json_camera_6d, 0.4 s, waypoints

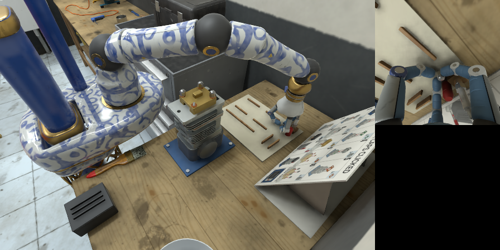R 371 6 805, 4 68 74, 75 46 -47, 14, tips 0 -14 130, 15 7 132, -14 6 132. Base. Camera 622, -4 -68 -73
{"arm": {"position": [0.371, 0.006, 0.805], "rotation": [0.655, -0.574, 0.491, 0.755, 0.462, -0.466], "gripper": 0.014, "thumb": [0.000, -0.014, 0.130], "index": [0.015, 0.007, 0.132], "middle": [-0.014, 0.006, 0.132]}, "base": [0.000, 0.000, 0.000]}

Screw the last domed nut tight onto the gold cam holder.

{"arm": {"position": [0.360, 0.000, 0.808], "rotation": [0.711, -0.537, 0.454, 0.702, 0.504, -0.503], "gripper": 0.000, "thumb": [0.000, -0.014, 0.131], "index": [0.011, 0.006, 0.130], "middle": [-0.010, 0.006, 0.129]}, "base": [0.000, 0.000, 0.000]}
